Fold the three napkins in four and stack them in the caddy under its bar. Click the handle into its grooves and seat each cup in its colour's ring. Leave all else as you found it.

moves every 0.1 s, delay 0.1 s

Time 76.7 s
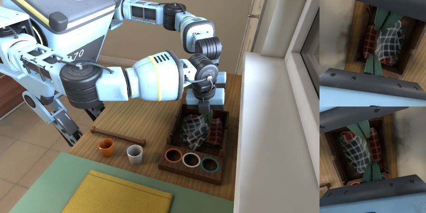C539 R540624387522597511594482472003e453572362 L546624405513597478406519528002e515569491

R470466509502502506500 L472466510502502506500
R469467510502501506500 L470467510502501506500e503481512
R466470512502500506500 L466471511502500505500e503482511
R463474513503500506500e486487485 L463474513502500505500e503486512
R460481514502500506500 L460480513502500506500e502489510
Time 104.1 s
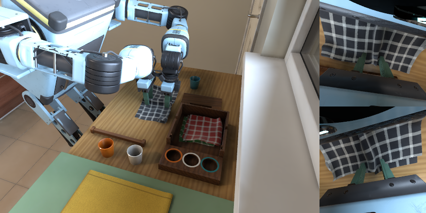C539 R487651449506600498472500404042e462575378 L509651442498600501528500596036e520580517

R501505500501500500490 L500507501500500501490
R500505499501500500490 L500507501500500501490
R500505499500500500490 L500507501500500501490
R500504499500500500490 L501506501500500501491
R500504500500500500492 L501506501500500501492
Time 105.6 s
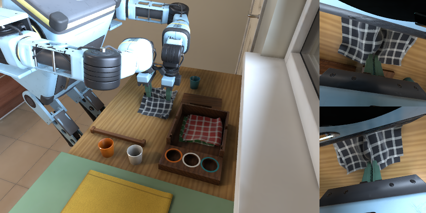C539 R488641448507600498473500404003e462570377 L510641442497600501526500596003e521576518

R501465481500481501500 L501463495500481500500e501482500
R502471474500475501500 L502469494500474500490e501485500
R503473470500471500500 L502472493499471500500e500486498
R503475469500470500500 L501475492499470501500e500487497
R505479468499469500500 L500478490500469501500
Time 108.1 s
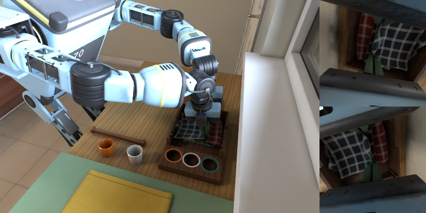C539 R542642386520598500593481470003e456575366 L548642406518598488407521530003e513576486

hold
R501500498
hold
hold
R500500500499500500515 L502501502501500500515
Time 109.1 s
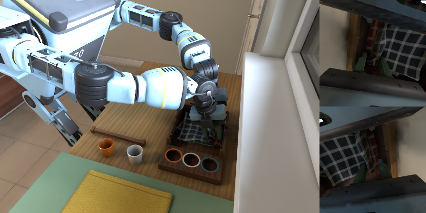C539 R549642384531595494590468470035e457577369 L555642404530594485410533529035e511577484

R484466505502503503500e492476485 L488463512501500503500
R475474505502507505500 L483467522502499506500
R468485504502513506500 L482475535502498507500e515480535
R462493504502517505500 L481480544502497506500
R458499504502519505500 L479485551503496506500
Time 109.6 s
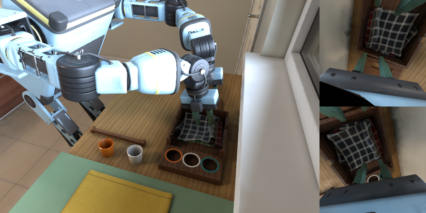C539 R537628386525597493587474457035e453567360 L547625416523596487407526527035e517566496

R457501504503521504500e482493479 L478489554502496506500
R457503504503521504500e484494482 L478492555502496505500
R457504504502521504500e485497484 L479492555503496505500
R456505504502521504500e484499484 L479493554503496506500
R456505504503521504500e484500485 L478495554502496506500
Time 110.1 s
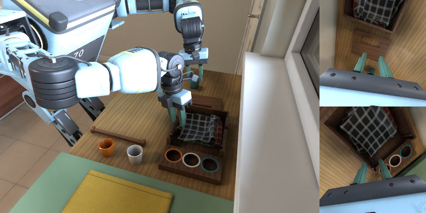C539 R514629388516598488565481427035e444564349 L536619445516598493404517521035e521561524

R456505504504522504500e483502485 L478495555502497506500
R456506505504522503500e483503486 L478496556503497506500
R456506505503521503500e482502486 L478497555503496505500
R456505505503521503500 L479497554502496505500
R454506505504522503500 L480498551502496505500
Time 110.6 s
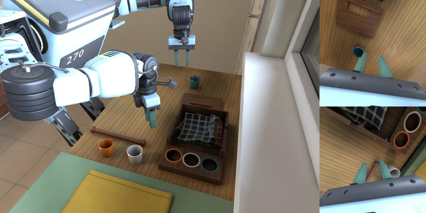C539 R490632390507599489532488406035e434564341 L524617474508600496401508514035e516560551

R452508506505524502500 L482500546502497505500
R449509506505526502500 L485502536502497504500e482500530
R446510506505527502500 L488505528502498503500
R445512506505527502500e467509486 L493510519502499502500
R448512507505526501500e467508488 L496514512501499502500
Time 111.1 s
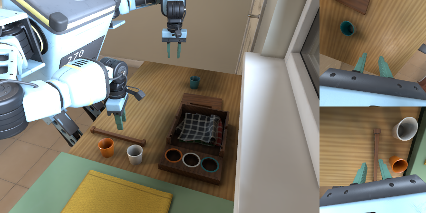C539 R463636392501600496486496401035e419569332 L516618494501600499400501509035e506561571

R468508504503516501500 L498510505
R489503502
R499501500500501501500 L501500500
hold
hold
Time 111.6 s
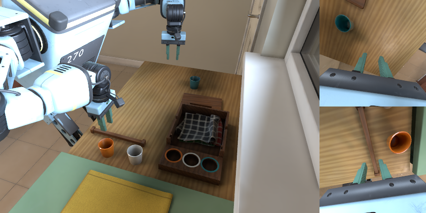C539 R452639394500600500467499406035e410571329 L516621496500600500400500509035e504563573

hold
hold
R501512500
R501523499500499500495
R500526499
R500523499
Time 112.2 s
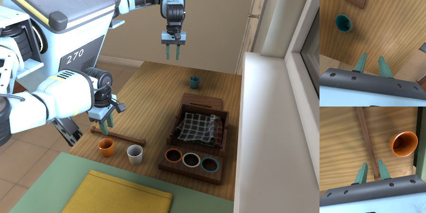C539 R452646393499600499468499405030e411574329 L516621496500600500400500509035e504563573

R500514500
hold
R500500500
R500500500500500499470
hold
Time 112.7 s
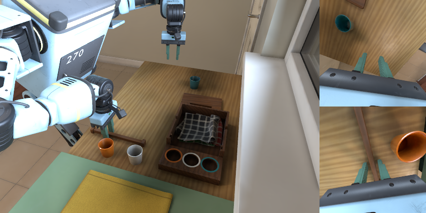C539 R452651393500600500468499405030e411577330 L516621496500600500400500509035e504563573

hold
hold
hold
hold
R500480500
R503462500e500478497
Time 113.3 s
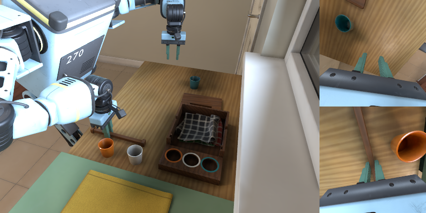C539 R452650393500600500468500405013e410577330 L516621496500600500400500509035e504563573

R518458501501500500500e509476501
R535464503502500500500e519480505
R546471503503500500500e525486509
R551477504503499499500e528490512
R553483504503499498500e528492513
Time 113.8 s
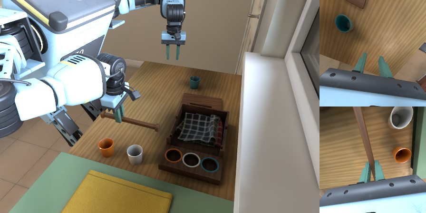C539 R467630395500600503468503405013e417567331 L516621496500600500400500509035e504563573

R554488504503500498500e530495516
R556491504503500498500e531500518
R557494504503500498500e532501521
R556498504503500498500e531502523
R556501503503500498500e530504525
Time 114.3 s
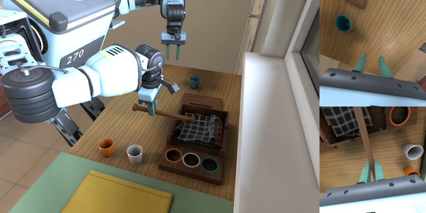C539 R497625398502600509469510406013e434565341 L516621496500600500400500509035e504563573

R555506503503500498500e530508528
R554512503503500498500e530511531
R552520503503500498500e530514535
R545525503502500498500
R527518502
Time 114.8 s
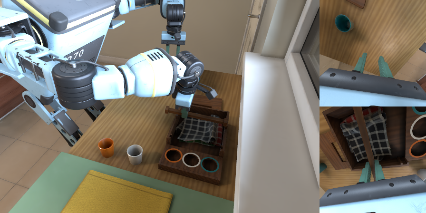C539 R526631400504599516469517406013e451570358 L516621496500600500400500509035e504563573

hold
hold
hold
hold
hold
R499504502
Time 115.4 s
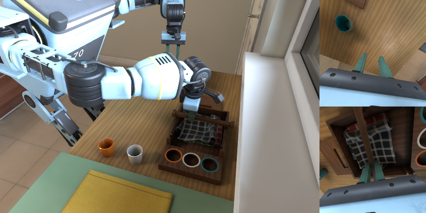C539 R530634400505599516469517406013e454573363 L516621496500600500400500509035e504563573

R498507505
R498508504
R499507500
R499505497
R499504496
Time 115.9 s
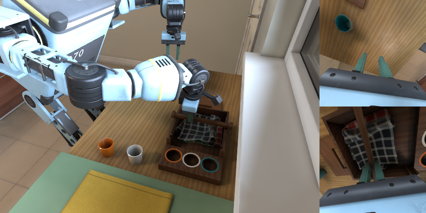C539 R529636402505599516469517406013e454574363 L516621496500600500400500509035e504563573

R499504495
R498505495499500500500
R499508497495500501500
R500509499491500503500
R500508499489500504500
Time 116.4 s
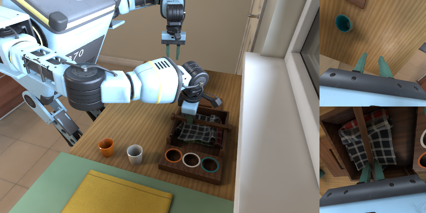C539 R529638401505599514469515406013e454575363 L516621496500600500400500509035e504563573

R500507500489500503500
R501504500493500502500
hold
hold
R500504500501500500521
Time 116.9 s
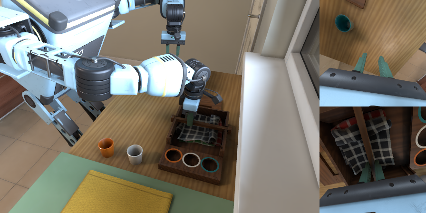C539 R529640400500600499469499405013e458574370 L516621496500600500400500509035e504563573

hold
hold
R500499501
R500497501
R500485500
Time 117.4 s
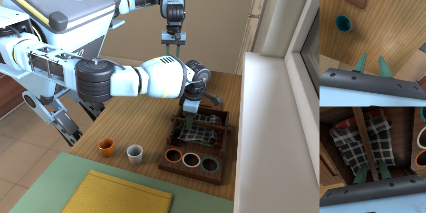C539 R529641400500600500469500405034e458575370 L516621496500600500400500509035e504563573

R500471500
R500461500e500476497
R500459500
R500473500
hold
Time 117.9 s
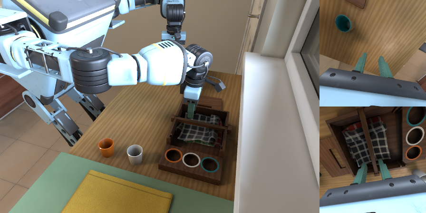C539 R529626400500600500469500405034e458566368 L516621496500600500400500509035e504563573

R500500500
hold
B500500501
B500500509
B500499524
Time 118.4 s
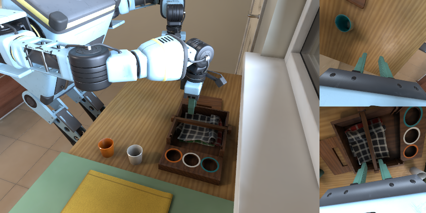C539 R529624401500600500469500405034e458565368 L516621497500600500400500508035e504563573

B499497541
B499496554
B499496563
B500496566
B500495565
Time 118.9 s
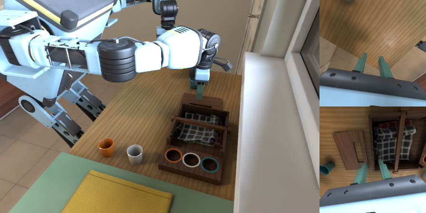C539 R539624425500600500487500401034e473565379 L508621517500600500401500490035e486563588

B499496558
B499497547
B500498532
B500499515
hold
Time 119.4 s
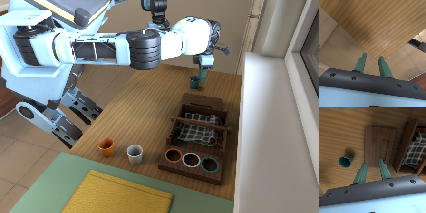C539 R544624450500600500505500400034e489565394 L498621535500600499404500473035e460563602

hold
hold
hold
R500501497500483500495
R500501494500465500489
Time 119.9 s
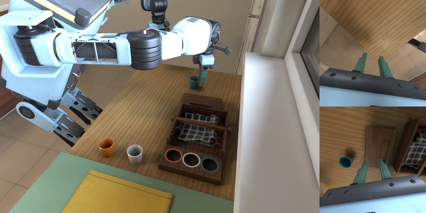C539 R544624450500600500508500400034e489565395 L498621535500600500404500473035e460563602

R500503493500458499500
R500505494500458499494e499501494
R500507494499459500500e498501495
R500507494499459500494e498502495
R499508494500458500500e499504495
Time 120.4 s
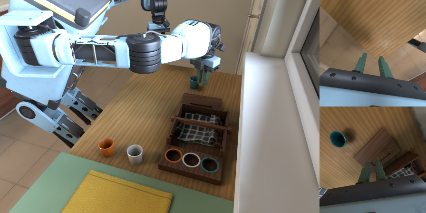C539 R544626446500600500575500434011e489566392 L498621535500600500404500473035e460563603

R500507494500458499497
R500508494500459499500
R500509494500459500494
R500509493499458500500
R500509493499458499500e499502495
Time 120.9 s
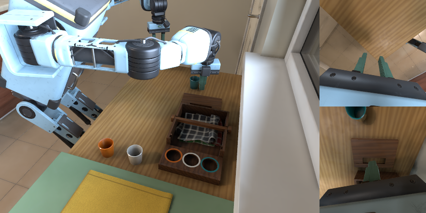C539 R544630443500600500600500506000e488569389 L498621535500600500404500473035e460563603

R500510494500459499500e499501495
R500510494500459500500
R500511493500458500500
R500512493500458500500
R499514494500459499500
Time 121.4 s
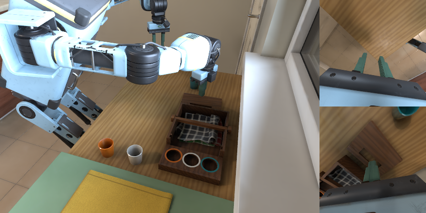C539 R544636439500600500566500575000e488572387 L498621535500600500404500473035e460563603

R500514495500462499500e499504497
R500509496500476500500
R500503499500491500500
hold
R500500500
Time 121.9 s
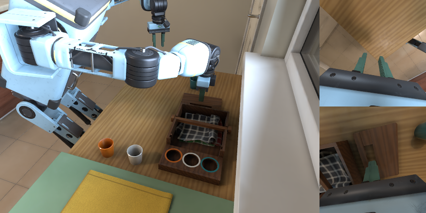C539 R544641438500600500527500596000e487574385 L498621535500600500404500473035e460563603

hold
hold
R500500499
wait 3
R500510498
R500520496
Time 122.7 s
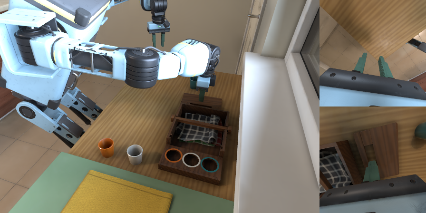C539 R544641437500600500527500596000e487574385 L498621535500600500404500473035e460563603

R500523496
R501519500
R503512509
R505503517
R503493512
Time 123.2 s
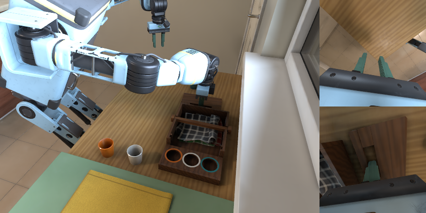C539 R545650437500600500527500596000e487579387 L498621535500600500404500473035e460563603

R500487501500500500522
R498489491
R496496487500500500540
R496499486500500500529
R496499487e497495486
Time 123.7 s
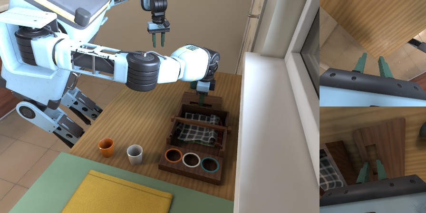C539 R545647437500600500527500596029e487578387 L498621535500600500404500473035e460563603

R498499492
hold
hold
hold
hold
R499511499
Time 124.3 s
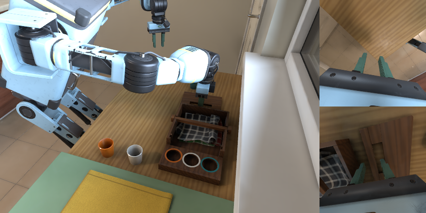C539 R544646434500600500527500596044e486577383 L498621535500600500404500473035e460563603

R498519498500500500460
R499515499500500500460
R500504500500500499460
R500502501500500500472
hold
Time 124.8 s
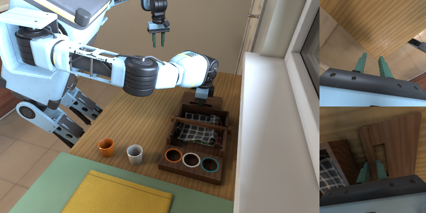C539 R544651433500600500527500596021e486579383 L498621535500600500404500473035e460563603

R500501500500500500500
hold
hold
R500481500
R499461499500502500500
R491452490498515501500e498472484
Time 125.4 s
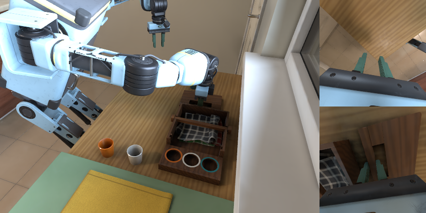C539 R543646433500600500527500596021e486578383 L498621535500600500404500473035e460563603

R481458480496530503500e494474477
R478464475495536506500e493478479
R478471475494537508500e493484483
R478476475494537509500e494488485
R479480475494537510500e494489487
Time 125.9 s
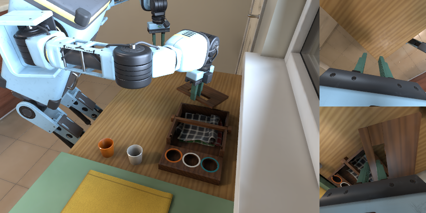C539 R534627422490599493574512566021e483566373 L498621535500600500404500473035e460563603

R480481475495536511500
R481482476496536512500
R482484477498536514500
R485485477500535515500
R486486477502535515500e490500482
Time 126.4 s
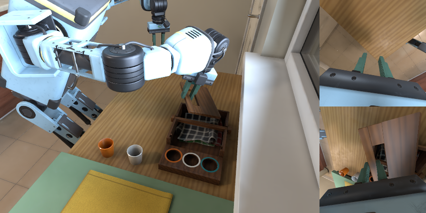C539 R523617409465594501594535504021e479563364 L498621535500600500404500473035e460562602

R487487478503535515500e488500480
R489487479504535514500e484503477
R492487480506534513500e482504476
R494488479510533513500
R496489479512533512500
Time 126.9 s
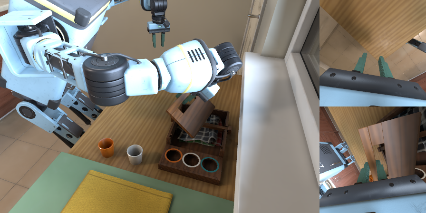C539 R518610397453580536566559454021e471564353 L498621535500600500404500473035e460563603

R498489478513534511500
R500490478514534510500
R502490477516533508500e464508472
R505491475517532506500e461507474
R507492473519532504500e460511477
